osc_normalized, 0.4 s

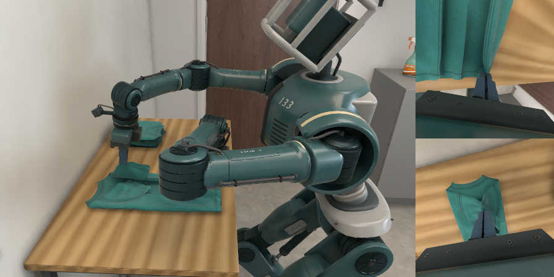R 560 -10 867, 17 -10 -98, -2 -100 10, 2. L 295 -39 809, -1 -38 -93, 0 -93 38, 3. Base. Camera 284 824 1373, 3 -89 -46, -100 -4 1

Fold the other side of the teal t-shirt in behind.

[-0.005, 0.249, -0.167, -0.081, -0.054, -0.016, 1.00, -0.003, 0.088, -0.045, -0.212, -0.004, 0.001, 1.00, 0.000, 0.000, 0.000]
